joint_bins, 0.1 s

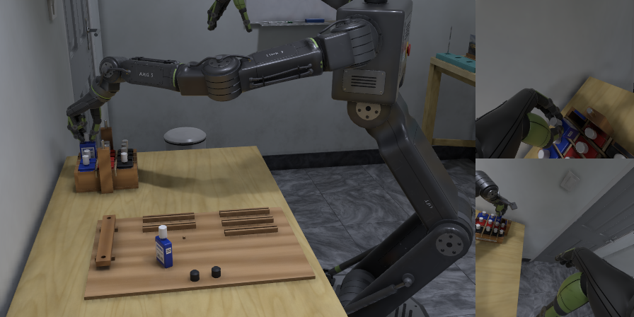R joints 116 10 -80 100 -99 100 -92, 424 52 386, 0 0 -100, 100 0 0, 96, tips 15 -12 123, 21 106 124, 4 106 125, -13 107 122, -28 104 102. L joints 75 34 -65 41 59 -54 18, 713 379 122, 2 -2 -100, -98 -18 -2, 8, tips 16 -36 124, 24 -57 125, 7 -59 125, -10 -43 56, -22 -42 51. Torso joints 428. Base. Camera -165 1526 611, 33 -87 -37, -93 -36 0

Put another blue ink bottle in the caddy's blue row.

128 128 128 128 128 128 128 255 128 128 128 128 128 128 128 128 128 128 128 128 128 128 128 127 128 128 127 128 129 128 0 128 128 128 128 128 128 128 128 128 128 128 128 128 128 128 128 128 128 128
